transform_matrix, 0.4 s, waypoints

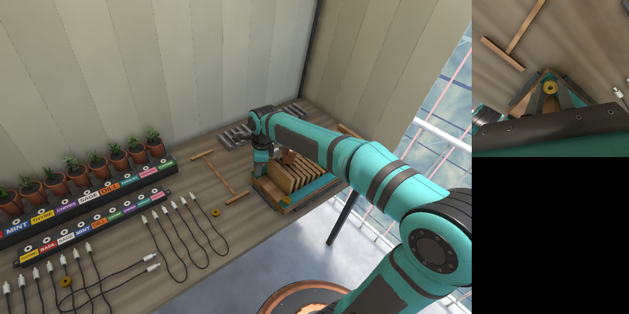R 577 57 67, 0 0 -100, 93 -36 0, 25. Base. Camera -26 397 805, 66 -27 -70, -36 -93 3
matrix: 0.364 0.931 0.004 0.577 0.932 -0.364 0.001 0.057 0.002 0.003 -1.000 0.067; gripper: 0.025
base: 0.000 0.000 0.000

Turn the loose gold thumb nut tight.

matrix: 0.388 0.922 0.002 0.577 0.922 -0.388 0.000 0.057 0.001 0.002 -1.000 0.068; gripper: 0.000
base: 0.000 -0.001 0.000
